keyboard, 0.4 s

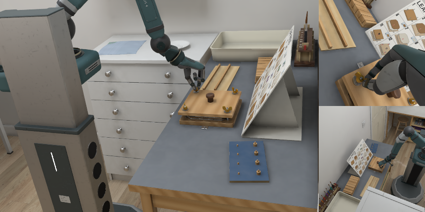R 74 631 1425, 6 100 -5, 99 -5 12, 0, tips 15 38 124, 17 51 126, 6 45 62. Base. Camera 711, -5 44 90, 99 12 0

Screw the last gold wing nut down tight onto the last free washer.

> a3 f2 w6 i2 e2 j2 z10 thumb -1 -18 2 index -2 22 2 middle 0 1 1
